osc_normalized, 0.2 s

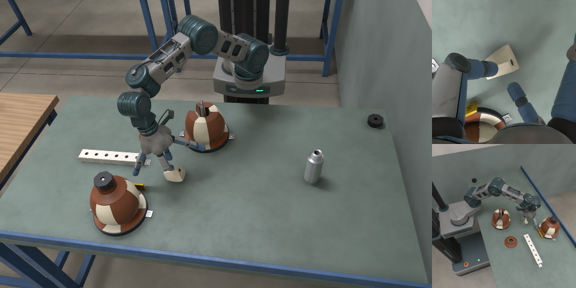R 601 -172 930, -1 20 -98, 93 37 6, 27, tips 0 -25 155, 119 0 142, 0 21 154, -119 0 143. Base. Camera 1253 166 1785, -65 -17 -74, -16 98 -9

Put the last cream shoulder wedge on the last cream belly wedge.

[0.004, 0.013, -0.006, 0.036, 0.059, -0.270, 0.52, 0.000, 0.009, -0.001, 0.000, 0.000, 0.000, 0.000, 0.000, 0.000, 0.000, 0.000, 0.000, 0.000, 0.000, 0.000]
